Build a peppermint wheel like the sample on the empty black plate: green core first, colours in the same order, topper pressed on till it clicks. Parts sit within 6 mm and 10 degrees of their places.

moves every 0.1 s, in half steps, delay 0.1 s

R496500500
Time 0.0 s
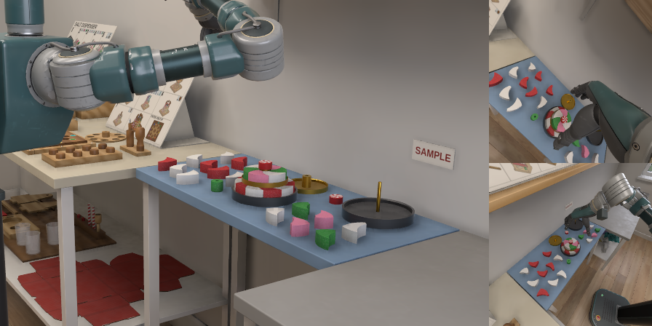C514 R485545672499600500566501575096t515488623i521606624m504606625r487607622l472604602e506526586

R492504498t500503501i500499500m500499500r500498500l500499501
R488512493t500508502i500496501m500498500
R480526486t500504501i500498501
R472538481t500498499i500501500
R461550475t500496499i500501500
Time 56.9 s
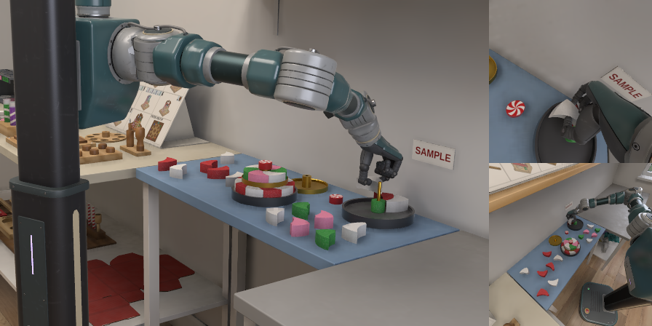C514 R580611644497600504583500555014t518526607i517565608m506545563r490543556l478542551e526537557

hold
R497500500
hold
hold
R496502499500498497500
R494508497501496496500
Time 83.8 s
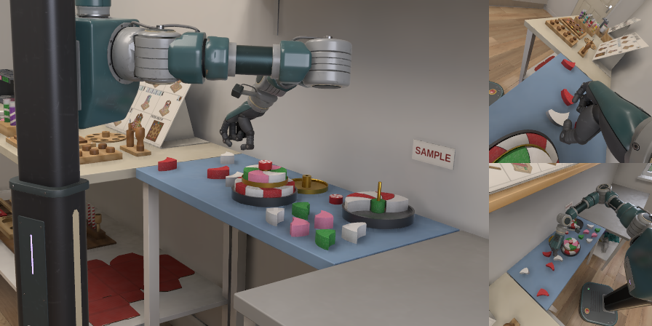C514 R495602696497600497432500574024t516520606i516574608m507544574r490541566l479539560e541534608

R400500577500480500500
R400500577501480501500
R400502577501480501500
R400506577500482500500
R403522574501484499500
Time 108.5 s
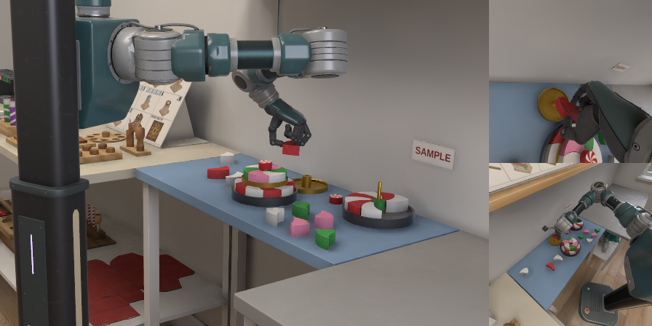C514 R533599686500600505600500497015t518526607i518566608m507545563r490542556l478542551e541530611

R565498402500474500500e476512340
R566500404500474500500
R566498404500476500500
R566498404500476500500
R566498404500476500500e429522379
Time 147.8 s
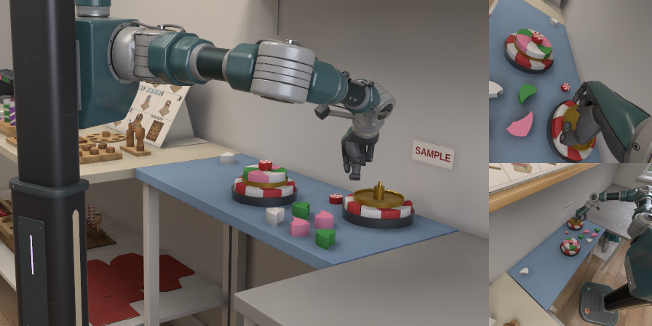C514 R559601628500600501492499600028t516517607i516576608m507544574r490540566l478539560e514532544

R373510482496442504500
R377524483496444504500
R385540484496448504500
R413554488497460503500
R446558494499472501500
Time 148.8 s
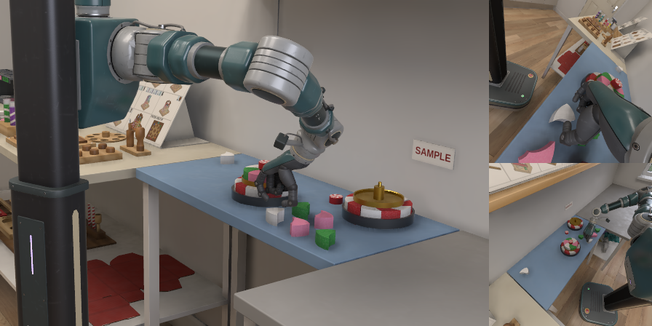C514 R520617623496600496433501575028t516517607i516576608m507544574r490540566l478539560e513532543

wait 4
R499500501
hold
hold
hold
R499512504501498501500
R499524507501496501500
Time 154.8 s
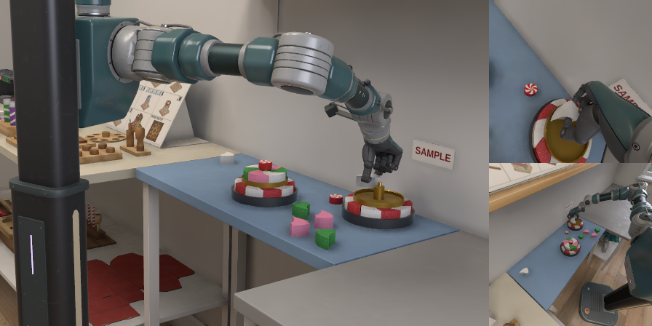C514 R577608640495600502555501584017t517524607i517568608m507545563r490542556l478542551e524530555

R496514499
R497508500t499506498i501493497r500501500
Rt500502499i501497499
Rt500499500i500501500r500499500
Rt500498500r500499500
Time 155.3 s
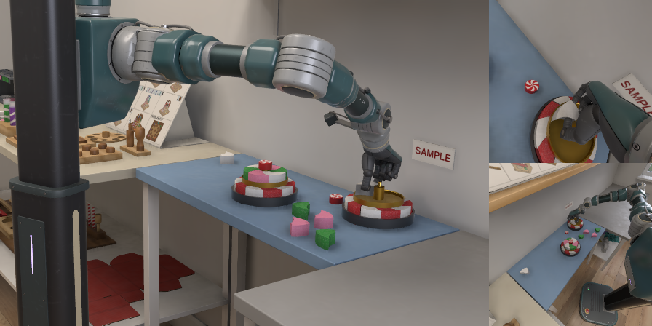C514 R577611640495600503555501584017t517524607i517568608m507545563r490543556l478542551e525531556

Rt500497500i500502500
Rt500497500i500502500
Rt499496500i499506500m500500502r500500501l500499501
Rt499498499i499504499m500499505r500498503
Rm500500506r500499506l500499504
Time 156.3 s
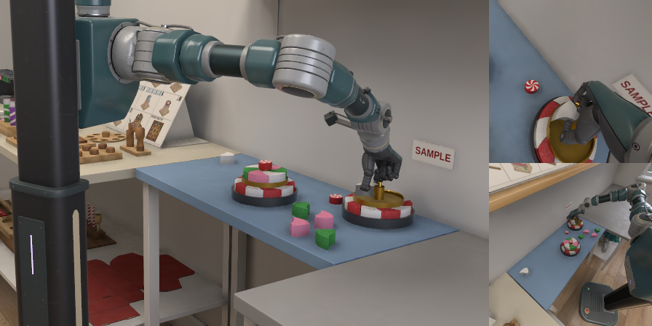C514 R577611640495600503555501584025t516519606i516574608m507544573r490540563l479539558e525531556

Rr500500502l500500501
Rr500500502
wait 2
R496484499
R493472496499496499500t500498500i500503500
R479470475498486496500
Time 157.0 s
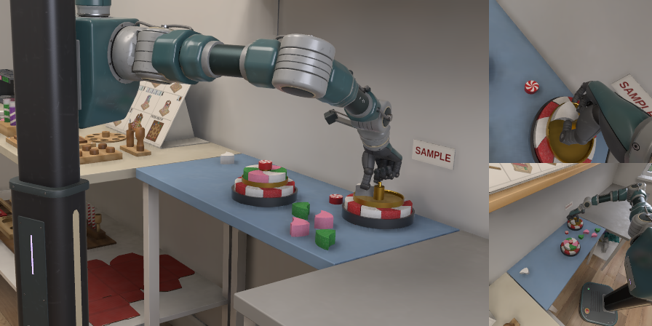C514 R577609640495600502555501584025t516519606i516574608m507543574r490540566l479539559e525531555

R464476448498474496500i500502500
R453482427500460494500
R447490419498448493500e448504447
R445496420497442492500e447520449
R447498425498440493500e450522457
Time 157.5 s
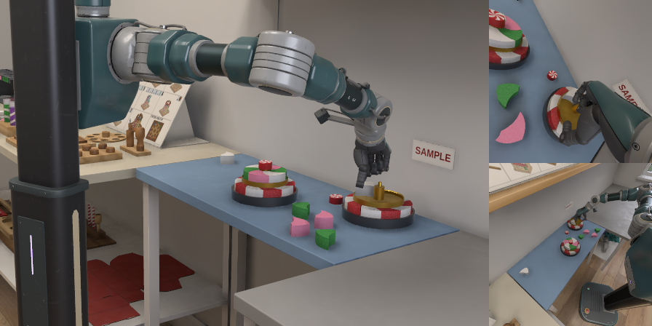C514 R567605624500600500525500597028t516517606i516577608m507543574r490540566l479539559e515529544

R450500427500440492500e457522464
R451502429500440492500
R452502429501440493500
R451508426501440493500
R450516422503440494500
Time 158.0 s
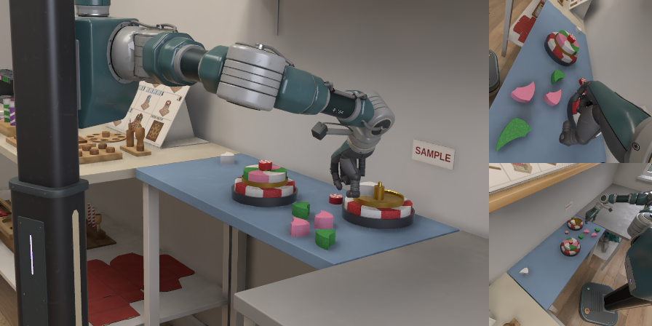C514 R555605605508600502472500596028t516517606i516577608m507543574r490540566l479539559e502533534

R450528422503442494500
R459538435501452496500
R471544455501466496500
R485540475501480499500
R492530490
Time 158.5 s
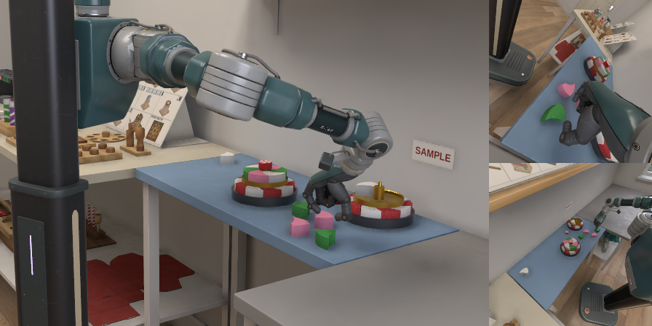C514 R545614589511599509435500576028t516517606i516577608m507543574r490540566l479539559e494536530

R497516500499498501500
R499508501
hold
R499500501
hold
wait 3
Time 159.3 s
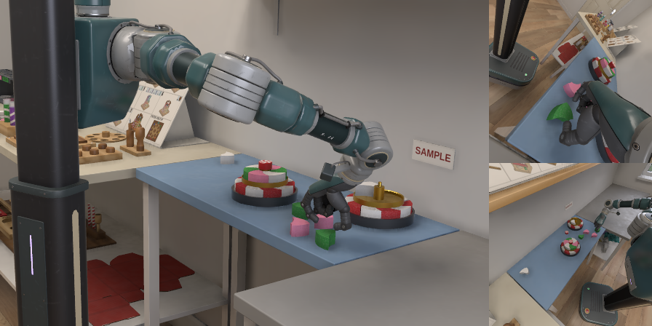C514 R545617588510599509434500575028t516517606i516577608m507543574r490540566l479539559e495537530

R500500503
hold
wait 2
R500508503503498500500
R500516503506498503500
R500520500506500503500
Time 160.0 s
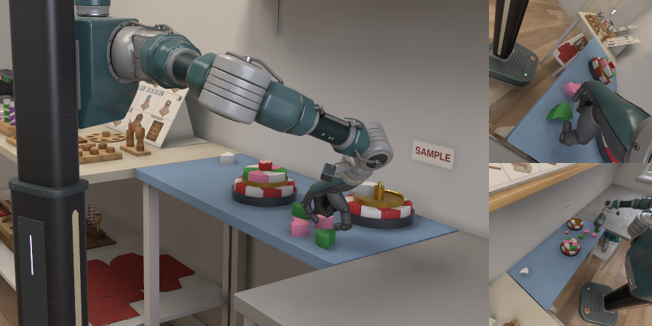C514 R545618588510599510433499575028t516517606i516577608m507543574r490540566l479539559e495538531

R499518501t500503500i500497500
R499514501t500505500i500495500
R497510503i500495500
Ri501495500
Rt501502500i500501500
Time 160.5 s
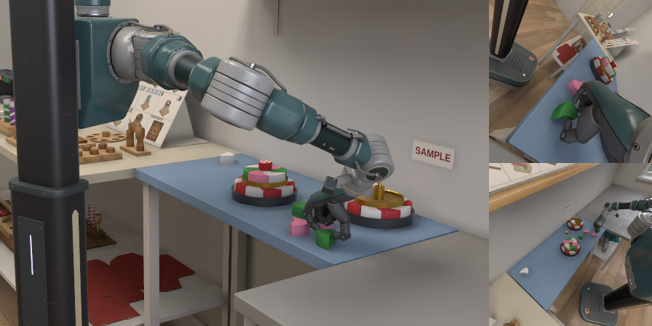C514 R545622588509599513433496575022t516521606i517572608m507543574r490540566l479539559e496540531

hold
Rt500498500i500498500
Rt500501499i501493499m500500498r500500498l500500499
Rt500504500i500496500m499500500r499500500l501500500
Ri500498500l500500501
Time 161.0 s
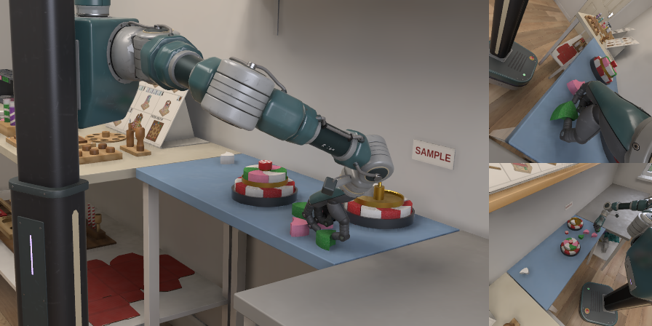C514 R545622588509599513433496575019t517522606i517569607m507544574r490540566l479539559e497540531

Rt500501500l500500501
R499498501t500502499i501495498m500500498r500501498l500500498
R499486501t500505498i501492497m501500497r501500497
R500472503i501493497m501500497l501500497
R502452507500502500500t500508498i501492498m500500497r500500497l501501497
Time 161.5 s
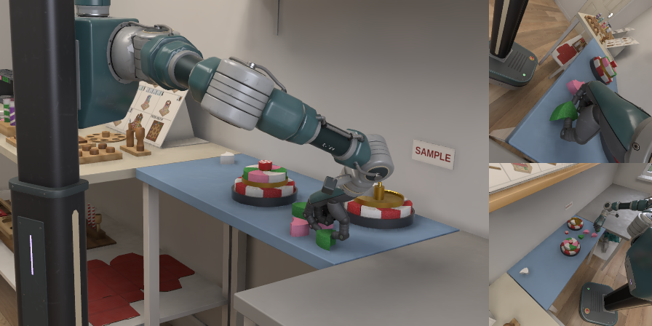C514 R545621588509599513433496575017t517524607i517568607m506543572r490541564l479539558e496540531

R506434517500506500500m500500497r500500497
R517424535497508500500t501508497m500500497r500500497l500500498
R529426554497510500500i501492497m500500497r500500497l500500498
R542444576497512500500m500500497l500500498
R549462588499514499500m500500497r500501497l500501498
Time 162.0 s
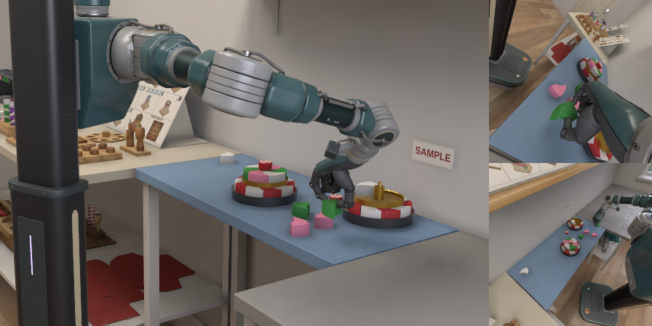C514 R549605595510599511438497578016t517524607i517567608m506544567r490540560l479540554e497535532

R554480595499516499500m500500497l500501498
R554492595499516499500
R554498595499514499500t500508497m500501498r499501499l500501499
R551500593499512499500
R543502580499510499500
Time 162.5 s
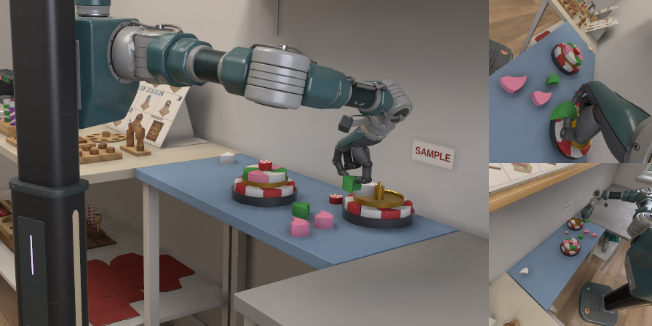C514 R563600618511599508448499586016t518524607i517567608m506544563r490541557l478541552e514534544

R534504564m500501500r500501499
R522506539500504497500
R511506521
R502504507
R499502501
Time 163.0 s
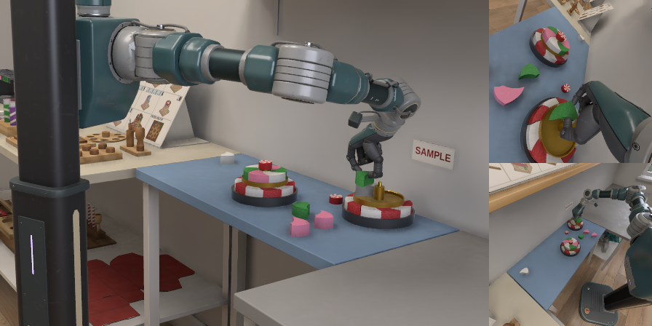C514 R572602633512599506453500588017t517524607i517567608m506545563r490542556l478542551e524534555

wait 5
R496498499
hold
R496498499
hold
hold
R497504503501498499500
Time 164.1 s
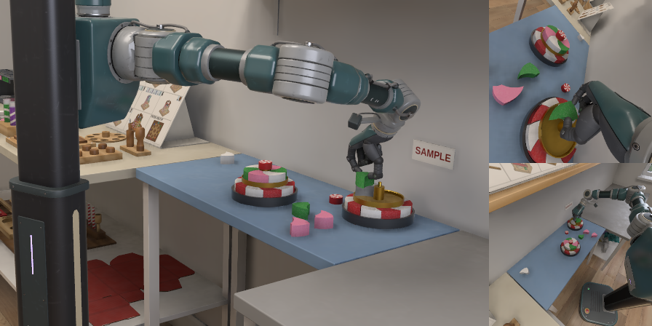C514 R572602633513599506453500588017t517524607i517567608m506545563r490542556l478542551e525534555

R497510506503496497500
R497514506
R499516501
R497518500500506500500
R499518501500510500500
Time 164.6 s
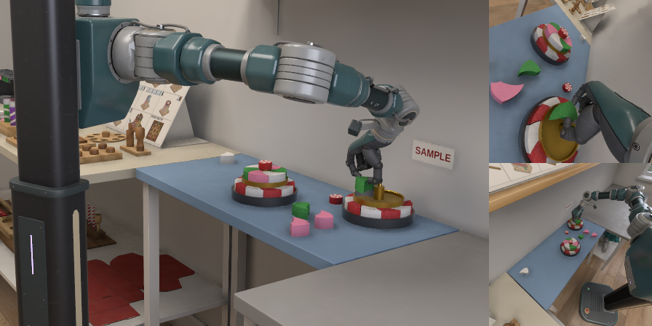C514 R572606634514599508452500588017t517524607i517567608m506545563r490542556l478542551e525534556

R499514501501508499500
R497508500501504499500t499506498i501494498
R497502500500502500500t500502499i501498499
Rt500499500i500501500
Rt500498500i500501500
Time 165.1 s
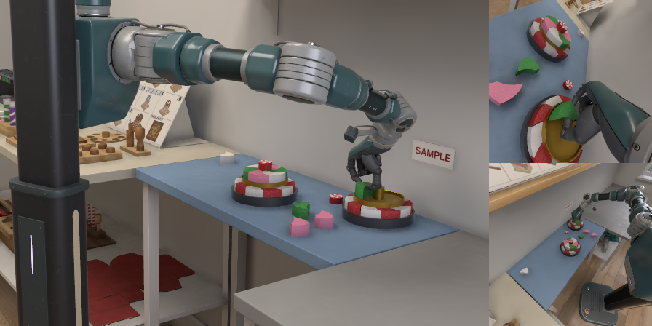C514 R572609634514599507457500590017t517524607i517568608m506545563r490542556l478542551e525534556

Rt500497500i500502500
Rt500497500i500503500
Rt499496499i499506500m500499502r500499501l500499501
Rt499498499i499506500m500499505r500497503l500500503
Ri499505500m500500506r500499506l501498505
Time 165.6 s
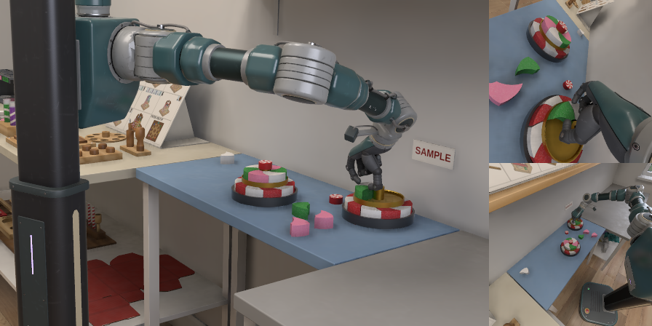C514 R572609634514599507457500590025t517519607i517573607m506545564r490542557l478541552e525534556

Ri499503500m500500506r500499505l500499503
Rm500500505l501498504
Ri500499500m500499505r500500502
Ri500498500r500500502l501499503
Rr500500502
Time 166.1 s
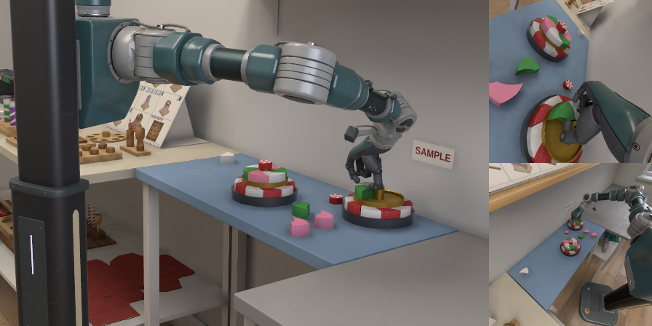C514 R572609634514599507457500590026t516519606i516576607m506544573r490540563l479539558e525534556

Rr500500502
Ri500499500r500500502
hold
hold
R491488495e493506493
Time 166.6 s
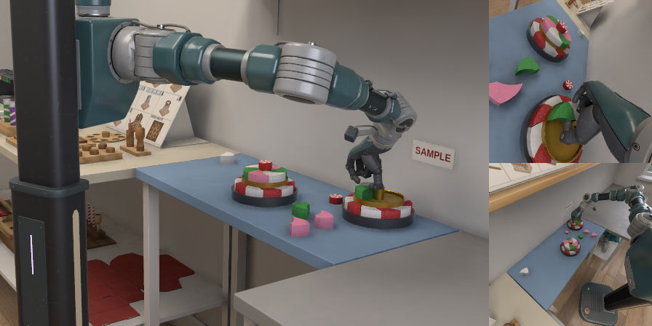C514 R572609634514599507457500590025t516519606i516574607m506544574r490540566l479539559e525534556

R481478488499498499500t500498500i500502500e486508482
R463478472500490500500
R444484454500482500500
R426490438500474500500
R415492430499468501500
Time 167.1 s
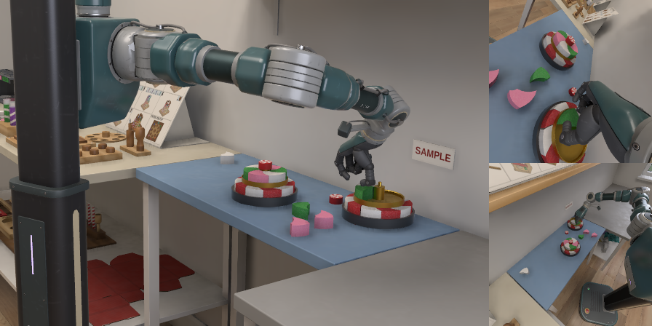C514 R564605627514599508449500586027t516517606i516576607m506544574r490540566l479539559e520535550

R409498425499462501500
R409504425499460501500
R412516428499462501500e447500460
R416526432497464503500e452502467
R435540446497472503500
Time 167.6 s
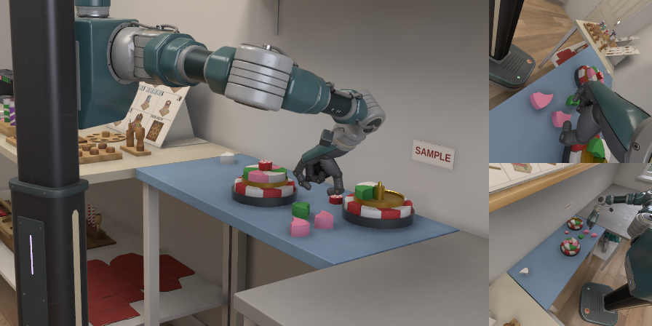C514 R541606608510599511424500565028t516517606i516576607m506544574r490540566l479539559e505534536

R457546467499480501500
R479542484499488501500
R491530495
R497518500
hold
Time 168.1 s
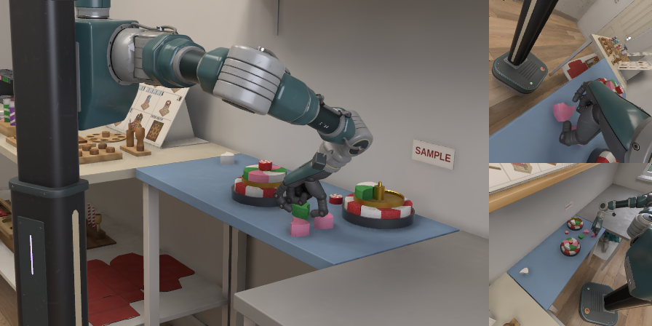C514 R533616602507599512416500554028t516517606i516576607m506544574r490540566l479539559e501534534

hold
R499500501
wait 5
R500500503
hold
hold
hold
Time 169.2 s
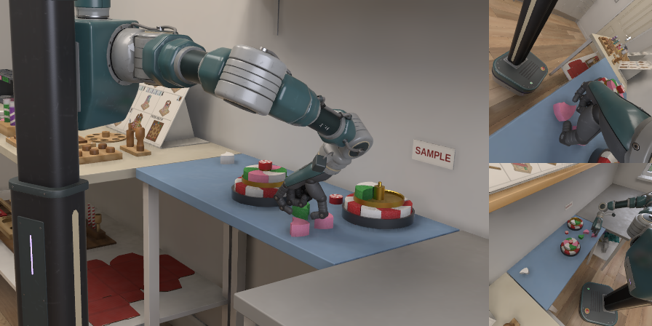C514 R533617602507599512416500554028t516517606i516576607m506544574r490540566l479539559e502534534

R497502506
R499504510501500499500
R499514510
R497522506
R499524504
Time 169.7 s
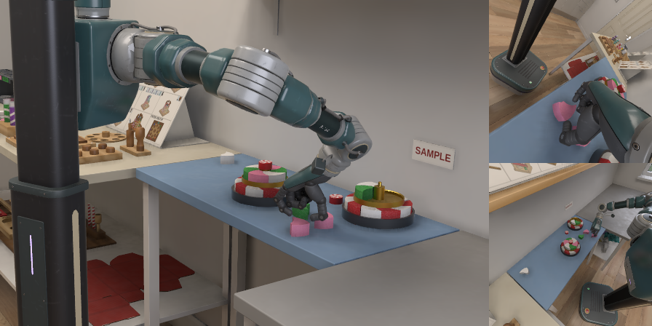C514 R533619603508599512416500554028t516517606i516576607m506544574r490540566l479539559e503535535

R499520501t500503500i500497500
R499514501t500505500i500495500
R499510501
Ri501495500
Rt501502500i501495500
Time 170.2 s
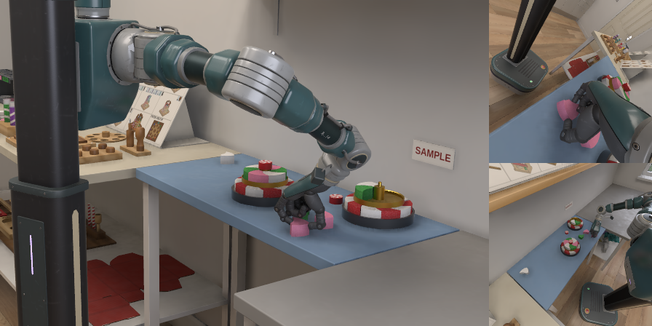C514 R533623603508599512416500554021t516522606i517572608m506544574r490540566l479539559e505535536

Rt500497500i500499500
R497500500t500501499i500498499m500500499r500500499
Rt500505499i501495498m500500497r500500497l500500498
Rt500507498i501494497l501500497
Rm500500497r500500497
Rt501508498i501491497m500500497r500500497l501501497
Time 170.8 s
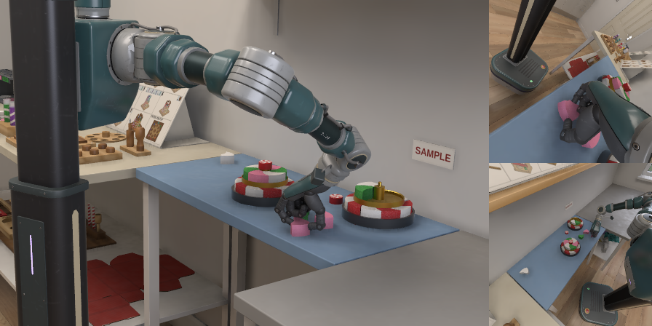C514 R533623603508599512416500554020t517522606i517569607m506544572r490540564l479539557e505536536

R499496501m500500497r500500497
R499486501500502500500m500500497r500500497l500500498
R499474501500506500500m500500497r500500497l500500498
R500462503500520500500
R502456504500536500500m500500497r500501498l500501498
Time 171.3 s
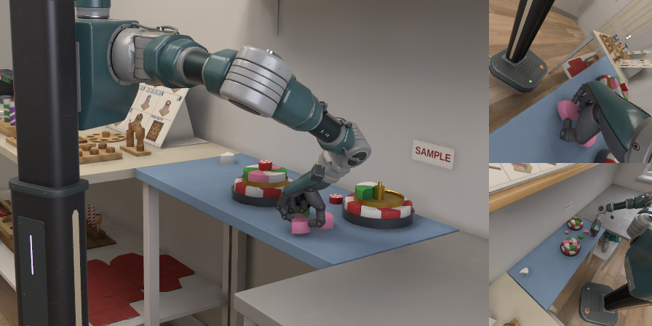C514 R533621604508599512417500556019t517522607i517569608m506544567r490540559l479539554e503535535

R506454505500550500500e452496472
R510454509500558500500
R516456512500562500500t499508497m500501498r499501499l500501499
R520462513497562500500
R526468516499562501500
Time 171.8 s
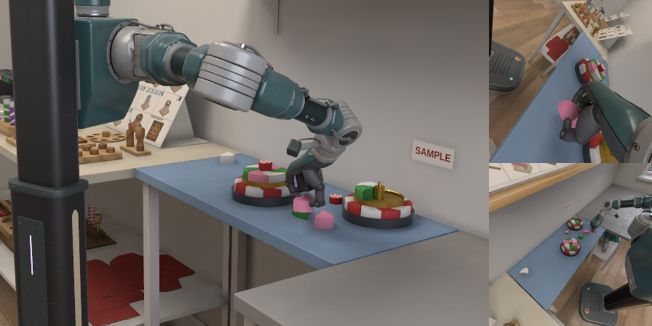C514 R536609605513599507449501586019t517522607i517569608m506544564r490541557l479541552e492532529

R528474517500562500500r500502499l500501500
R529480519500564500500
R529484519499562501500
R531488520499560501500
R530490517499558499500e528442526
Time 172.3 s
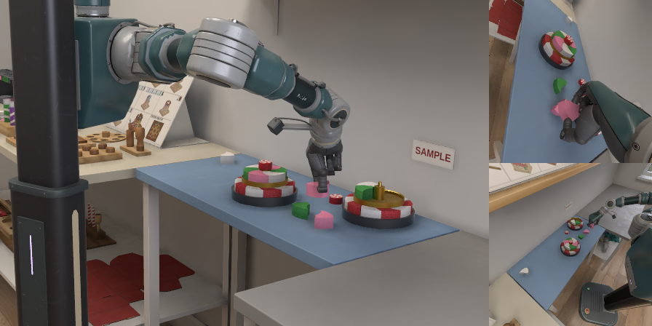C514 R544603608513599498504502600020t517522607i517569608m506545562r490543556l478542551e491522529

R528494517500556500500e530458527
R526496519500552500500e522500512
R529496519500554500500e520534505
R533496520500560500500e526542505
R536498520499562501500e536542511
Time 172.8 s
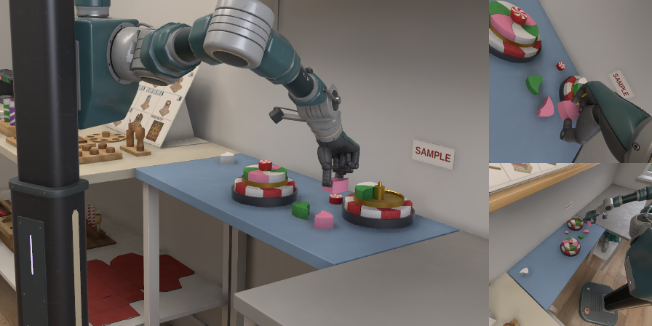C514 R552601612510599491551503586020t517522607i517569608m506545562r490543556l478542551e497516533

R538498521500564500500e543544521
R541498521500564500500e551540530
R541500521500564500500e557534539
R543500521499564501500e561530545
R545502522499562501500e566522558
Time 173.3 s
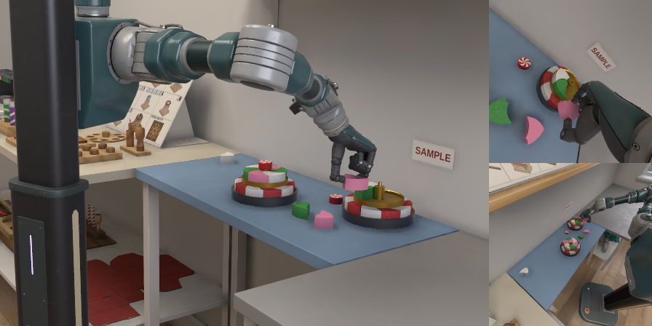C514 R562601617503599488589503545020t517522607i517569608m506545562r490543556l478542551e508527539

R545502522499558501500e562518560
R539502519499548501500
R530502517500534500500
R522504512499520499500
R513506506
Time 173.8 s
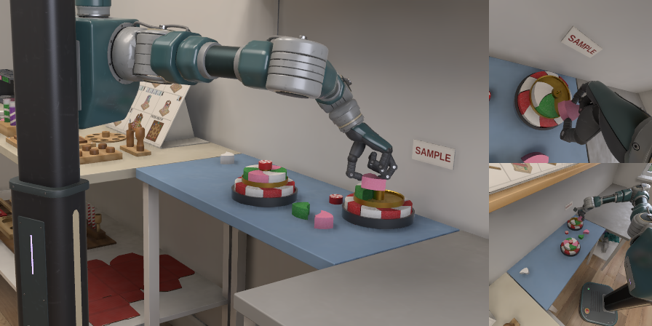C514 R573602622495599488600505500020t517522607i517569608m506545562r490543556l478542551e522531552

R506506503500502500500
hold
R496500499
hold
hold
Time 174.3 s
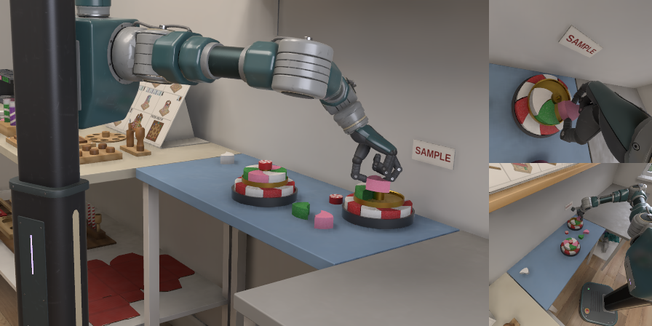C514 R575603623495599488600505496020t517522607i517569608m506545562r490543556l478542551e524532555

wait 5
R496504499497500497500
R494508500496500496500
R496510502
R496508502499500499500
R496514502499504499500
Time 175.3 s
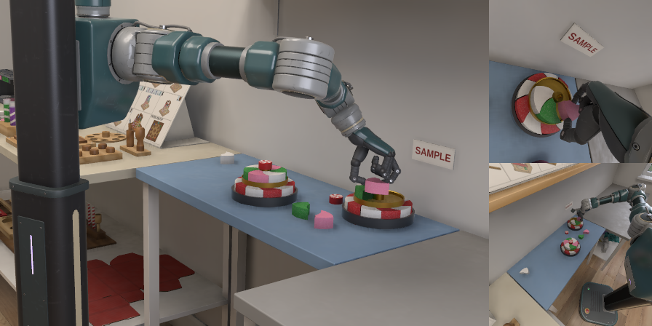C514 R575605623497599486600503496020t517522607i517569608m506545562r490543556l478542551e525532556

R494518500500508500500
R497514500500508500500
R497506500t500506498i501493498
R496502502500502500500t500502499i500498499
Rt500499500i500501500
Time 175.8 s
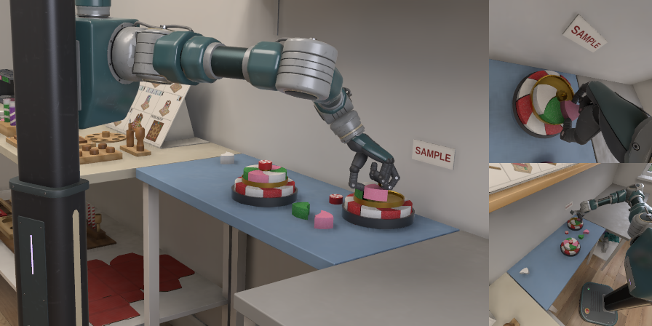C514 R574609623496599485600503492020t517523607i517569608m506545562r490543556l478542551e526532558

R497498500t500498500
Rt500497500i500502500
Rt500497500i500503500
Ri500504500m500499503r500499502l500499501
Rm500499507r500498504l501498505
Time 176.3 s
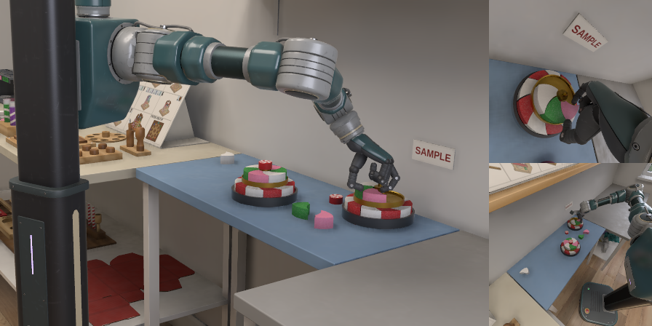C514 R574609623496599485600503491024t517520607i517572608m506545562r490543556l478542551e526532558

Rt500500499m500499508r500499503l500499503
Rm500500506r500499506l501498503
Rt500501500m500500505l501498503
Rr500499505
Rr500500502l500500502
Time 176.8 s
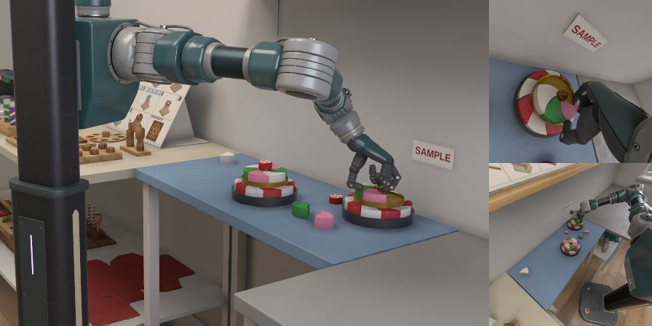C514 R574609623496599485600503491025t517519606i517574608m506543572r490540563l479539556e526532558

Rr500500502
Rl500500501
Rl500500501
hold
R497496500
R494484503501498499500
R491472510501494499500t499497500i499502500
R476466532501486499500
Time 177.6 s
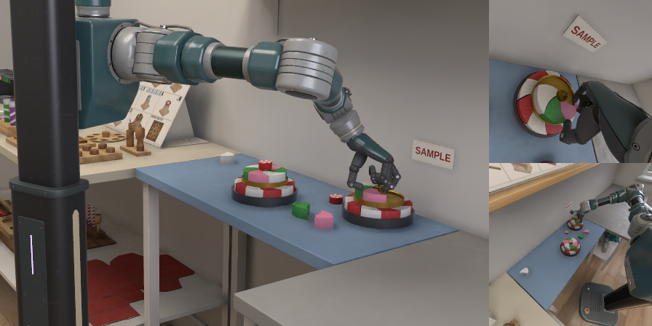C514 R574608624496599486600503492024t517520607i517574608m506543574r490540566l478539559e526532557

R460470556500478500500t500498500
R443482583503468500500
R432492598503460500500
R428498605503454500500
R427500604504450501500
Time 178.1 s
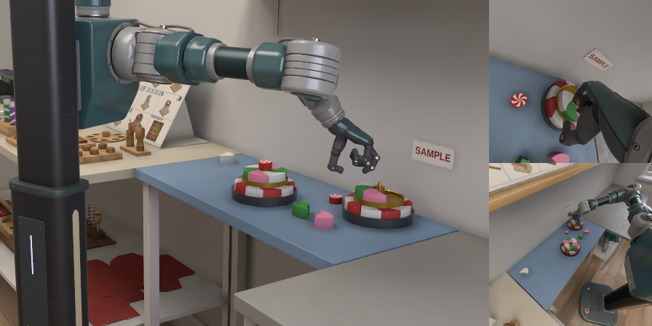C514 R563602640500599487599502515028t516517607i516576608m506543574r490540566l478539559e529533562

R427498604506446503500
R428498602506444503500
R428498602504442501500
R430498604504440501500e522506558
R430498604506438503500e520502564
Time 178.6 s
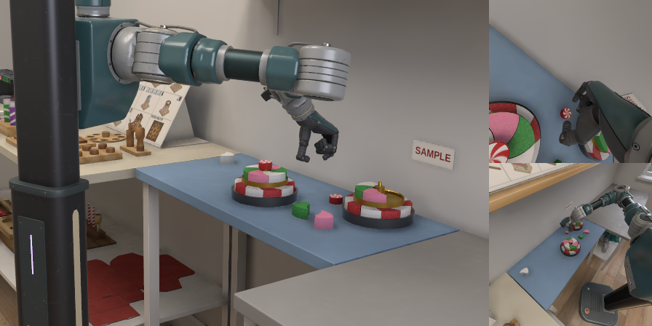C514 R545602668504600491580502560028t516517607i516576608m506543574r490540566l478539559e536536577

R430498604504436504500e517502570
R429498601504436504500
R430496604504436504500
R430498604503438506500
R431498605503438506500
